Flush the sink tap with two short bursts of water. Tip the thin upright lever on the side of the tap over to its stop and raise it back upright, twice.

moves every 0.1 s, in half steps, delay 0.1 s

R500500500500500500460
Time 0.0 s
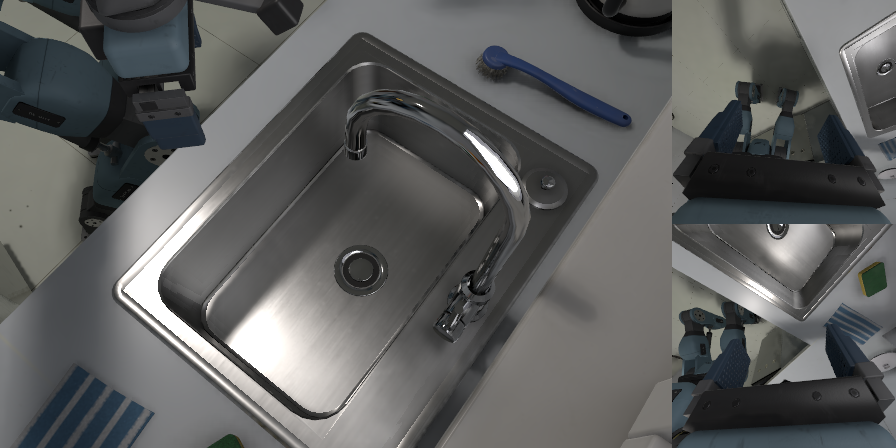C566 R462610330500600500512500401094e366544305 L484613466500600500512500401094e453579561

R510512493500502496460
R523528482500506489460
R538548469501508483471
R551562459501510474500
R559570456500512471500
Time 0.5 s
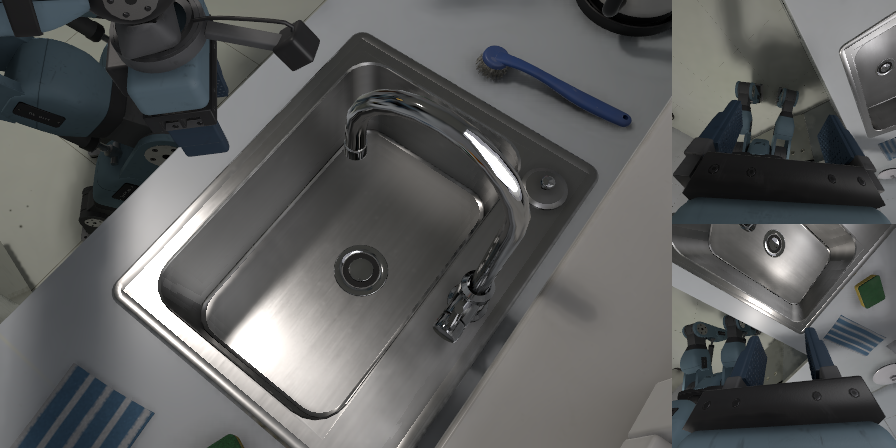C566 R468618325510599500507499400040e368548303 L484613466500600500512500401094e453579561

R562572455500514471500
R562572455501514470500e523540484
R562570455501514470500e524542485
R562568455501512470500e527550484
R564570454501512470500
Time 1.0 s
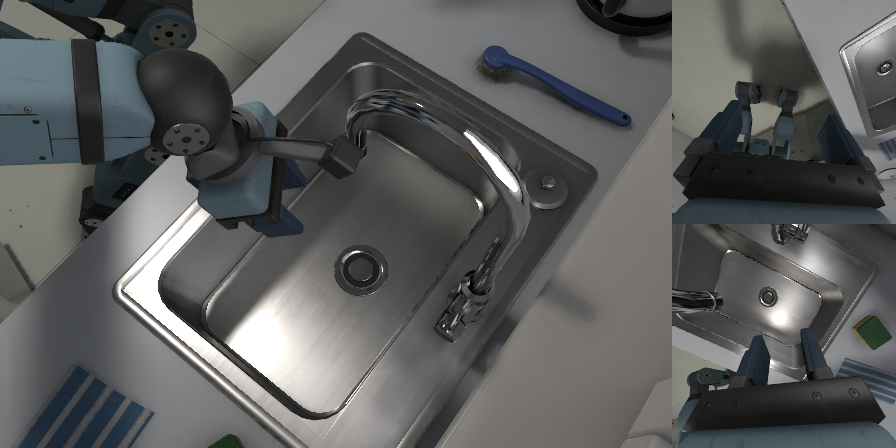C566 R485637312537593497494500400040e374561297 L484613466500600500512500401094e453579561

R565570457501514470500
R569566459501514470500
R571564459500514471500
R572562462500514471500
R564554470499512473500
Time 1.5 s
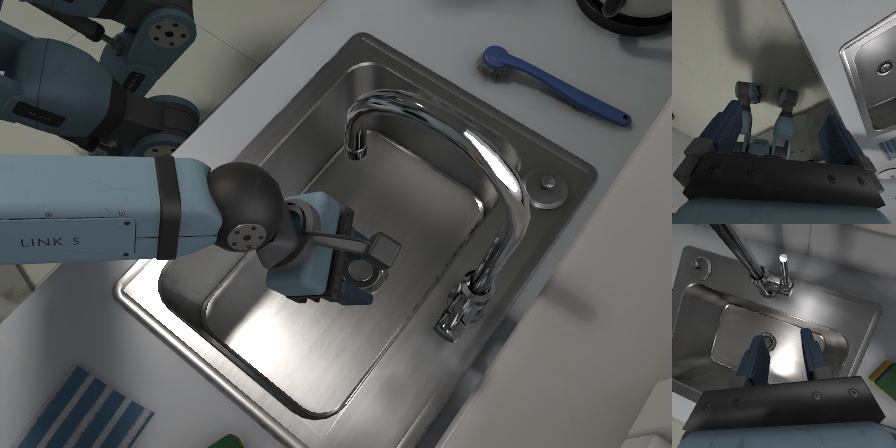C566 R504656300560579491482503402040e382582293 L484613466500600500512500401094e453579561

R551538479499508478500
R534518489499506487500
R515506496
hold
hold
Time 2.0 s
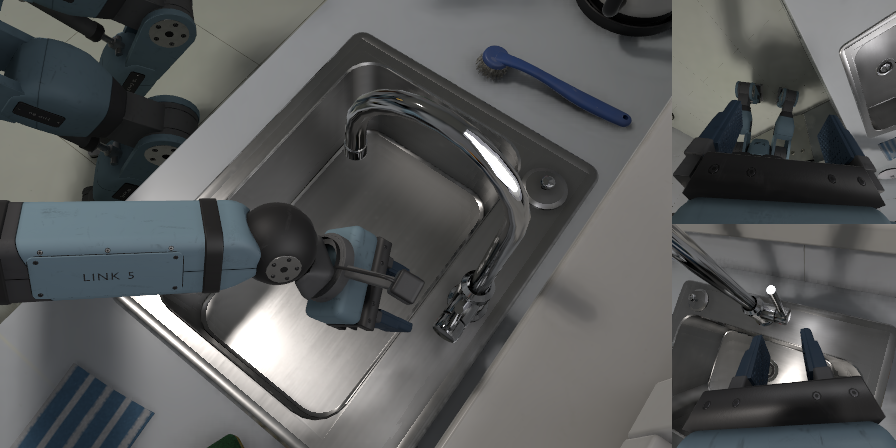C566 R513663296569571487477506403040e386600292 L484613466500600500512500401094e453579561

R503500499500500500492
R524502495
R551504490
R567510488
R569510487500498500500
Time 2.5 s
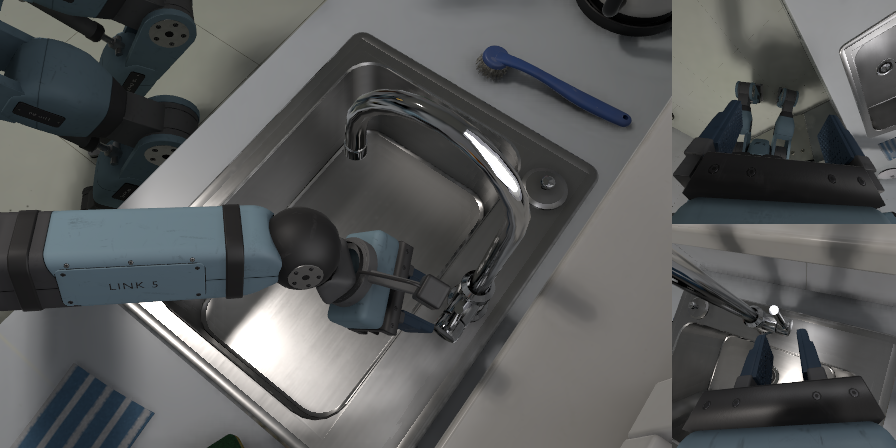C566 R521664294569571487477506403032e389609294 L484613466500600500512500401094e453579561

R557506490
R537502495
R519500497
hold
hold
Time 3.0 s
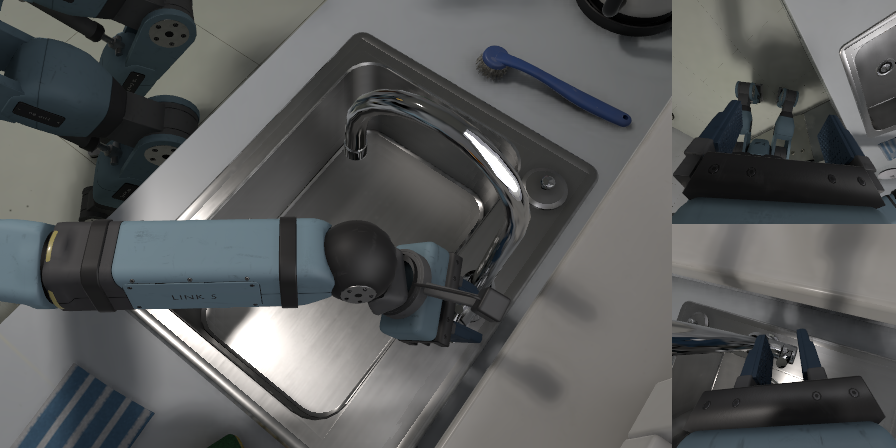C566 R532665293569571488478506403032e400625300 L484613466500600500512500401094e453579561

R500500500501500498468
hold
hold
hold
hold
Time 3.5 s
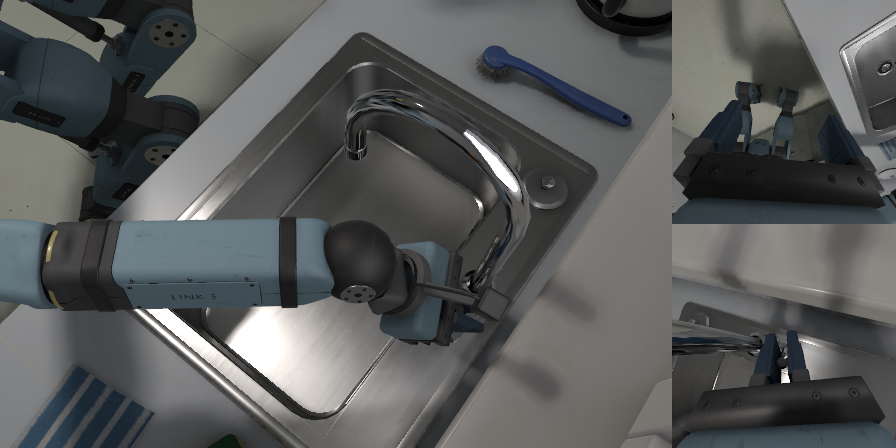C566 R532665293570570488478506403011e400625300 L484613466500600500512500401094e453579561

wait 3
R492500503495500502500
R482502512488500503500
R467506520480500506500
R457512527473502507500
R455520528470506508500
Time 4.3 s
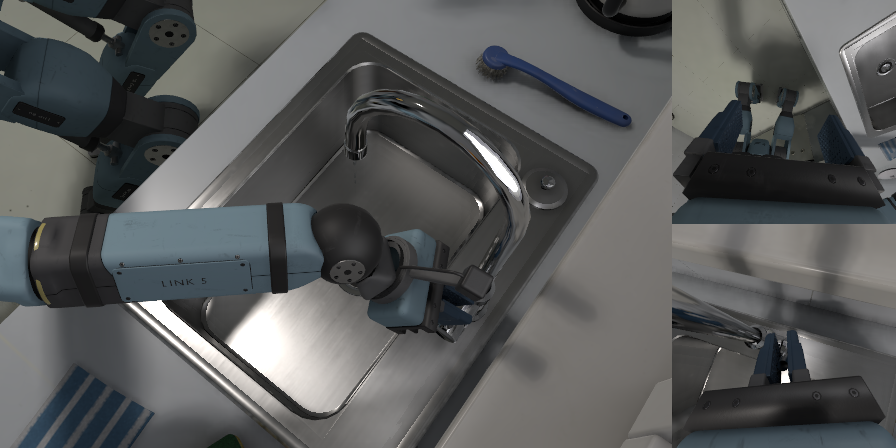C566 R528666296570569481477496403011e397623298 L484613466500600500512500401094e453579561

R457526527472508509500
R467526520477508507500
R476522514482508505500
R486514507
R494508504
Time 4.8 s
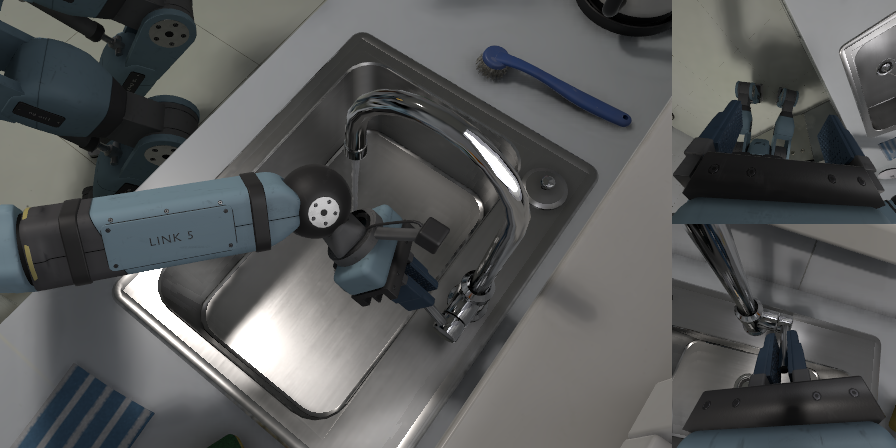C566 R520670301566566464472476407012e393621297 L484613466500600500512500401094e453579561

hold
hold
R500502500501500503500
R509494495507498503500
R524484486517494501500
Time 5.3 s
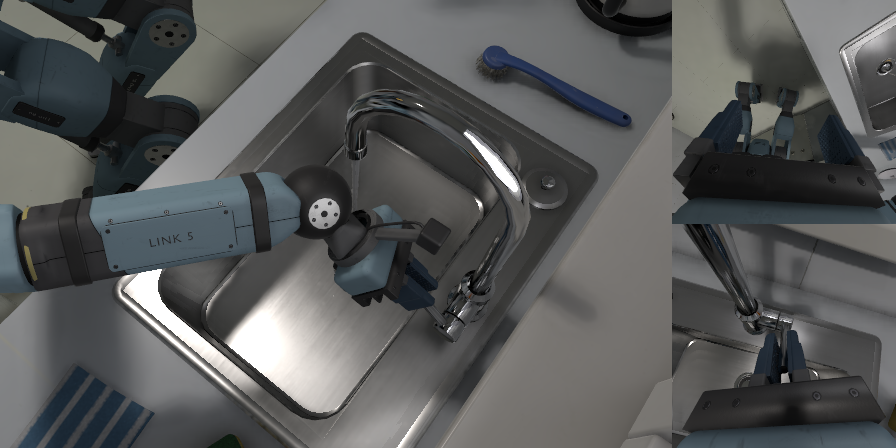C566 R520670301565567465473478406011e393621297 L484613467500600500512500401094e453579561

R538476478524490495500
R545478472527492493500
R546482470528496491500
R540490474524498491500
R531496479519500493500
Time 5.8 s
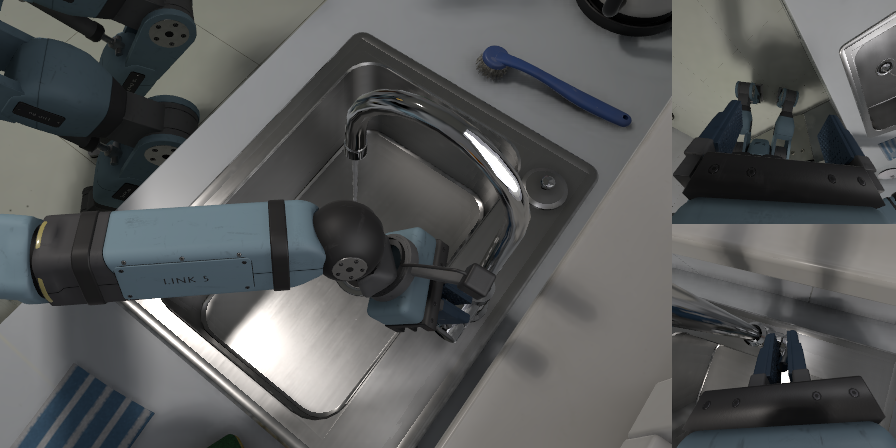C566 R529666295568572484477500403011e398623298 L484613466500600500512500401094e453579561

R520498485511500494500
hold
R495500502497500497500
R482500512489500500500
R466506522479500504500
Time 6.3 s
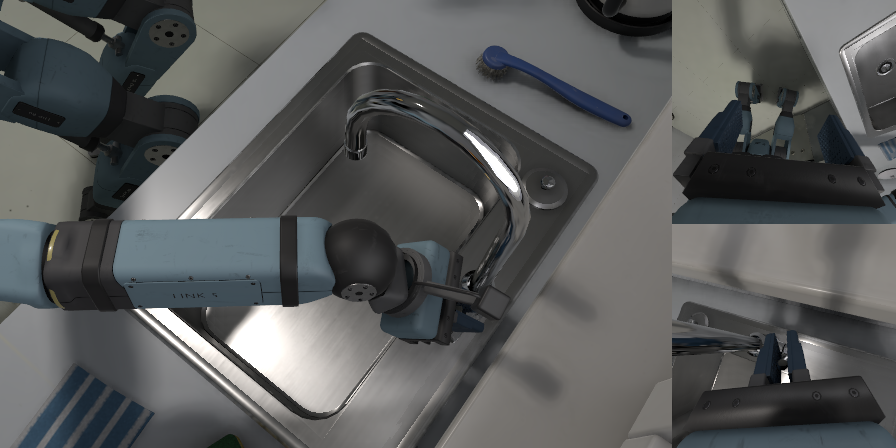C566 R532665293570570487477505403011e400625300 L484613466500600500512500401094e453579561

R455512528473502507500
R452520529470506508500
R458524525473508507500
R467524520477508507500
R476520514484508506500
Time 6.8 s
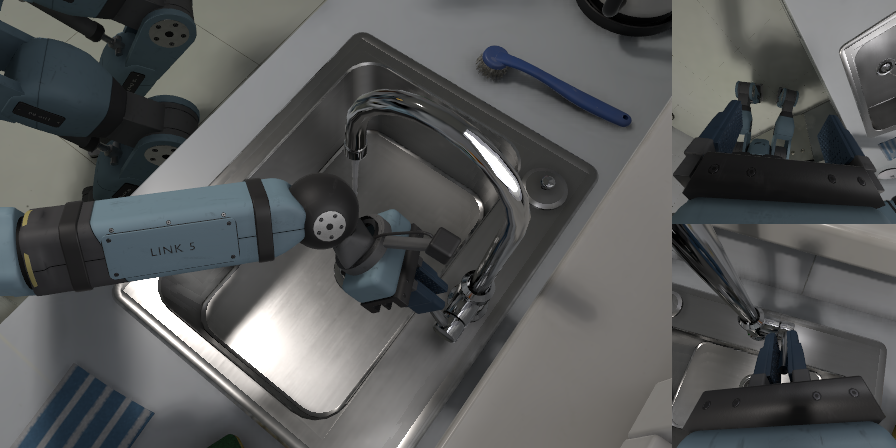C566 R522669300567567468474481405011e394620297 L484613466500600500512500401094e453579561

R485514509489506504500
hold
hold
R500500500503500503500
R509492495510496502500
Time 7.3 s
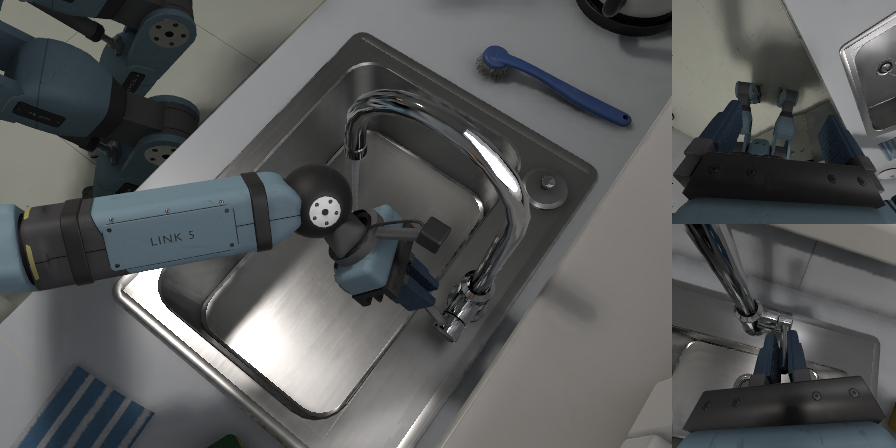C566 R520670301566566464472477407011e393621297 L484613466500600500512500401094e453579561

R526482485518494499500
R542474475527490494500
R548478471532492492500
R547484468530496492500
R541492472526498492500
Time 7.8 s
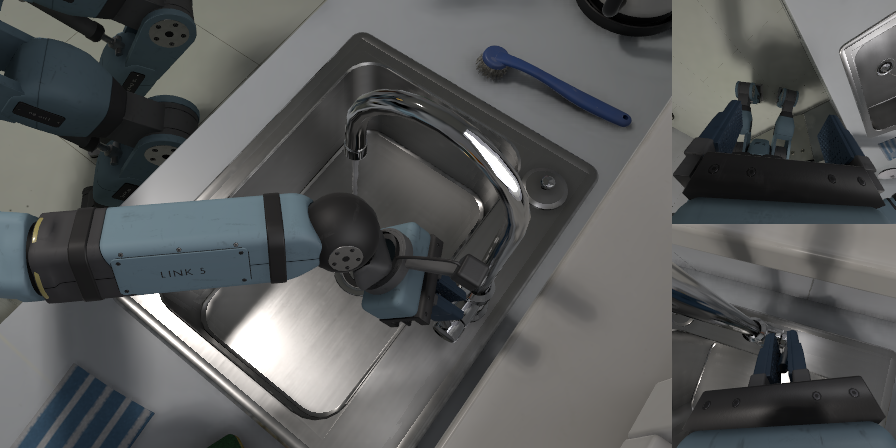C566 R528666296567572482477497403011e397622298 L484613467500600500512500401094e453579561

R532496477521500492500
R519498487512502492500
hold
hold
hold
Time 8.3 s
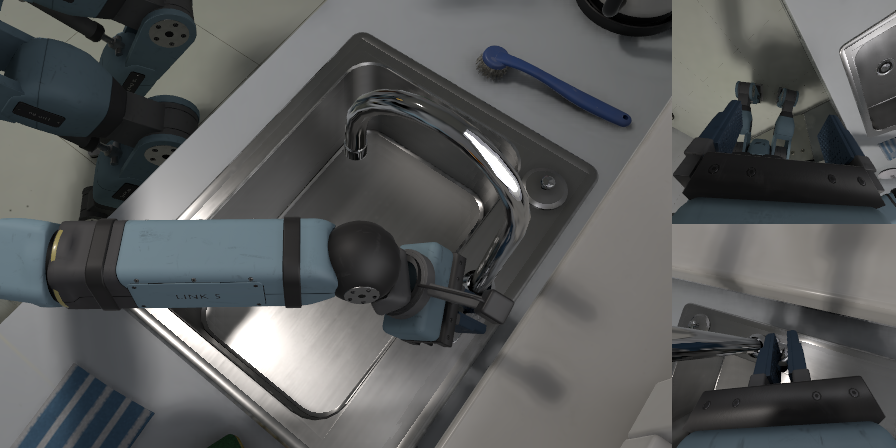C566 R533665293569571489477507403012e401626300 L484613467500600500512500401094e453579561

R508500493
R508500493505500498522
hold
hold
hold
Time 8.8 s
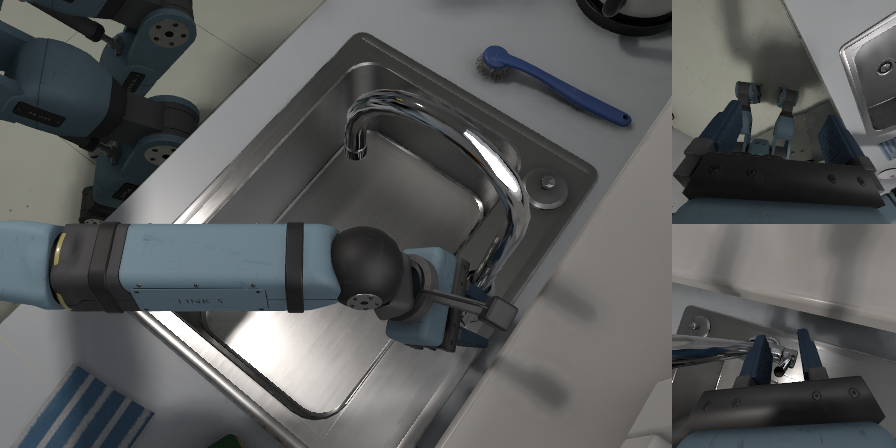C566 R534666292570571490477509403034e401626300 L484613466500600500512500401094e453579561

R491494505501500498506
R469488510496500498500
R445482515493498501500
R426472517
R419464519500500500540
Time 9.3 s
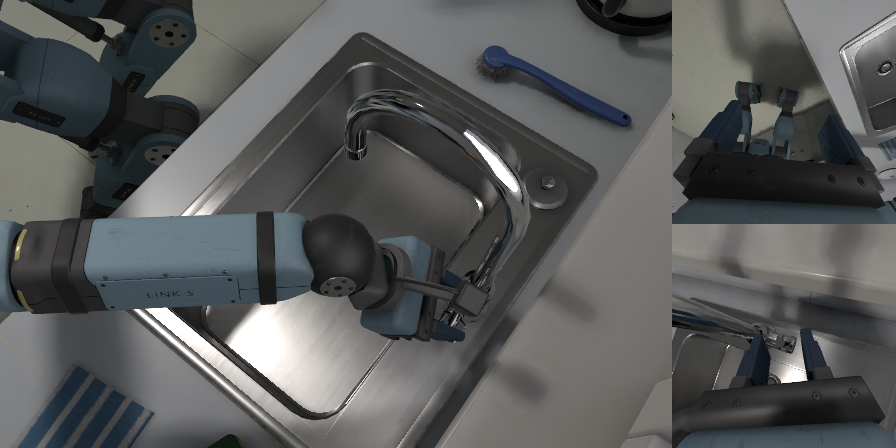C566 R525663294570570488477506403040e395620297 L484613466500600500512500401094e453579561

R419458520502500501540
R424460518502500501534e461348494
R439468514e468384503
R459476508
R479490502
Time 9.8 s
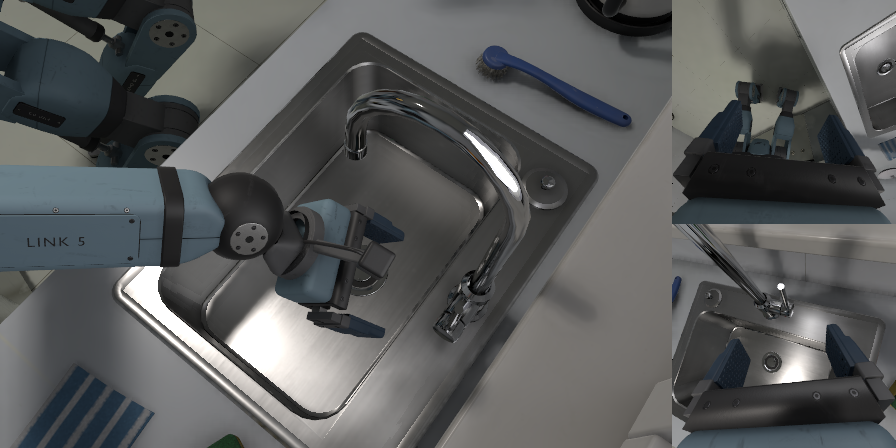C566 R506652299570570488477507403094e382583293 L484613467500600500512500401094e453579561

hold
hold
hold
hold
hold
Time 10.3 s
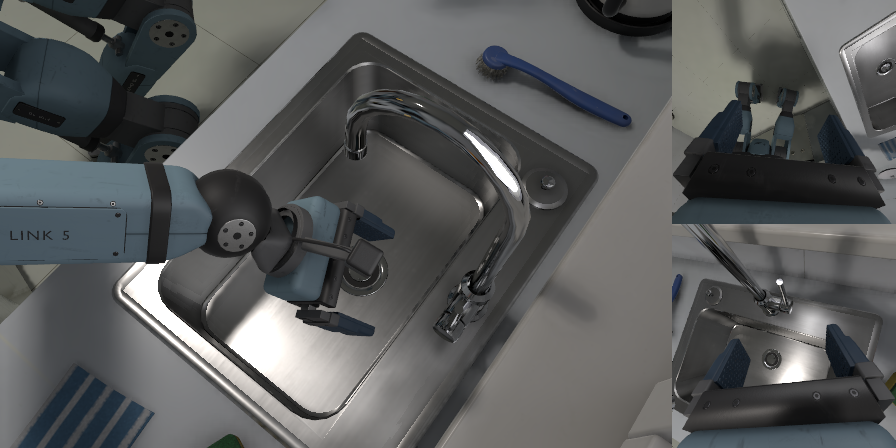C566 R504652299570570489477507403094e381579293 L484613466500600500512500401094e453579561

hold
hold
hold
hold
R502498501
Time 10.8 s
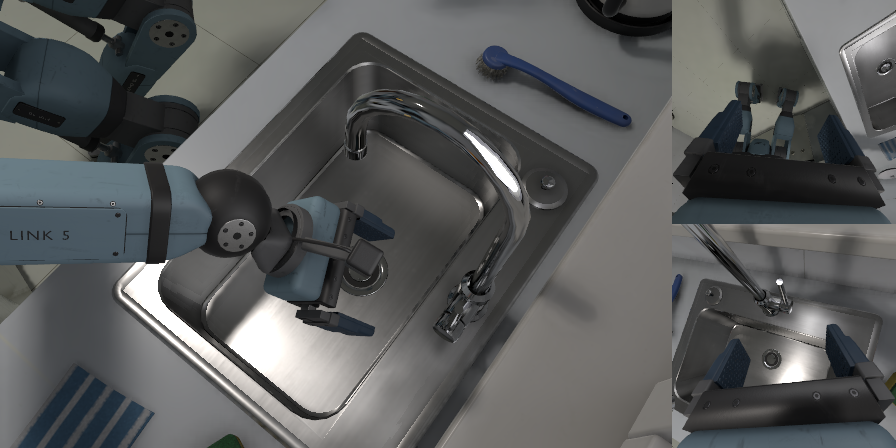C566 R504652299570570489477507403094e381579293 L484613466500600500512500401094e453579561

hold
hold
hold
hold
hold
